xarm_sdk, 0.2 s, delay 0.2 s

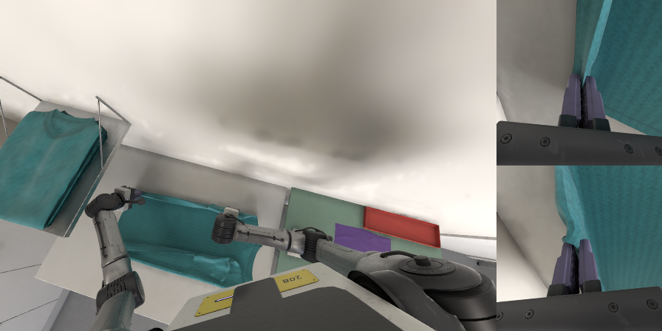R 240 50 101, 23 -13 -96, -84 46 -27, 5. L 450 483 49, 36 -20 -91, -80 43 -42, 4. Base. Head -14 72. Camera 210 -12 852, 30 -7 -95, -23 -97 0
right.set_servo_cartesian([240.4, 50.1, 101.4, -164.4, 0.0, -118.8])
right.set_gripper_position(47)
left.set_servo_cartesian([450.0, 483.1, 48.7, -155.4, -0.3, -118.6])
left.set_gripper_position(33)
base.move(0.0, 0.0, 0.0)
head.move(-13.5, 72.0)

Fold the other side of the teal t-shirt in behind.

right.set_servo_cartesian([177.2, 85.2, 96.9, -157.8, -0.2, -118.8])
right.set_gripper_position(63)
left.set_servo_cartesian([426.1, 495.9, 48.2, -144.6, -0.3, -118.7])
left.set_gripper_position(3)
head.move(-13.5, 82.9)
